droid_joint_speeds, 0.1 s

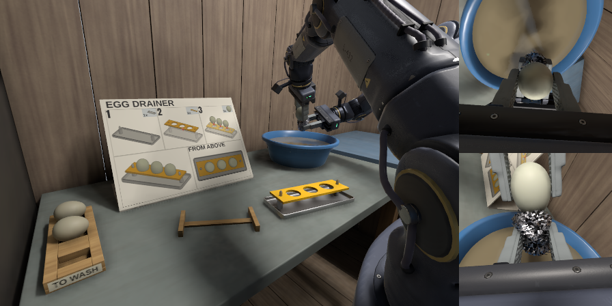R joints 34 41 4 79 60 71 27, 590 -288 167, 47 84 -26, 83 -33 45, 31. L joints -42 64 -7 45 7 53 97, 578 -256 212, 25 -51 -83, 83 -33 45, 42. Torso joints 473. Base. Camera 68 448 300, 77 -57 -28, -59 -81 1

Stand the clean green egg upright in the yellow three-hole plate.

[0.00, 0.00, 0.00, 0.00, 0.00, 0.00, 0.00, 0.73, 0.00, 0.00, 0.00, 0.00, 0.00, 0.00, 0.00, 0.65, 0.000, 0.000, 0.000, 0.00]
